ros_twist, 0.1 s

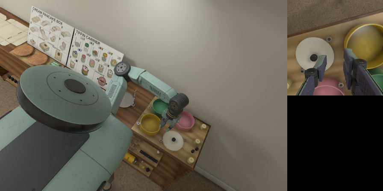R 493 -254 156, -1 0 -100, 25 97 0, 30. Base. Camera -34 -275 1037, 57 21 -79, 52 -84 15

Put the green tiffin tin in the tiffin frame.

twist: {linear: {x: 0.205, y: 0.089, z: -0.035}, angular: {x: 0.03, y: -0.04, z: -0.14}}
gripper: {position: 0.030}
cmd_vel: {linear: {x: 0.000, y: 0.000}, angular: {z: 0.00}}
